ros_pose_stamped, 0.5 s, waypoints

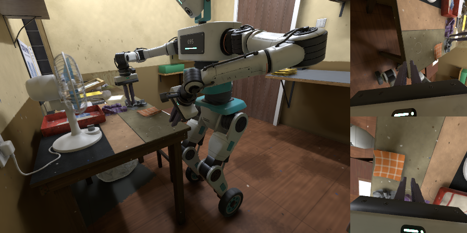R 434 -241 842, -5 -1 -100, 99 12 -5, 16. L 381 174 839, -5 -64 -77, 3 -77 64, 12. Base. Camera 707 749 1134, -47 -80 -38, -85 53 -6
right_pose: {position: {x: 0.4336, y: -0.2409, z: 0.8421}, orientation: {x: -0.663, y: -0.748, z: 0.017, w: 0.016}}
right_gripper: {position: 0.0165}
left_pose: {position: {x: 0.3811, y: 0.1739, z: 0.8388}, orientation: {x: 0.940, y: 0.004, z: -0.027, w: 0.341}}
left_gripper: {position: 0.0120}
base: {forward: 0.0000, left: 0.0000, turn_left: 0.000}

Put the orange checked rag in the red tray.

right_pose: {position: {x: 0.4343, y: -0.2432, z: 0.8465}, orientation: {x: -0.656, y: -0.755, z: 0.004, w: 0.003}}
left_pose: {position: {x: 0.3811, y: 0.1740, z: 0.8386}, orientation: {x: 0.940, y: 0.004, z: -0.027, w: 0.341}}
base: {forward: -0.0002, left: 0.0000, turn_left: 0.000}
